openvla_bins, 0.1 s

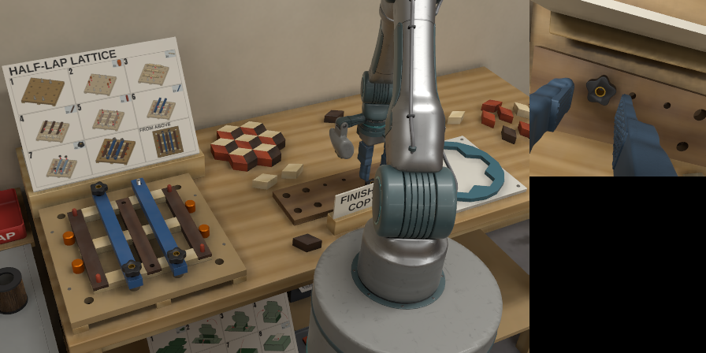R 256 -7 1677, -2 79 61, -91 24 -35, 49. Base. Camera 1077, 2 -80 -60

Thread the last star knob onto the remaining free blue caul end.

128 133 132 128 126 127 137 128 128 128
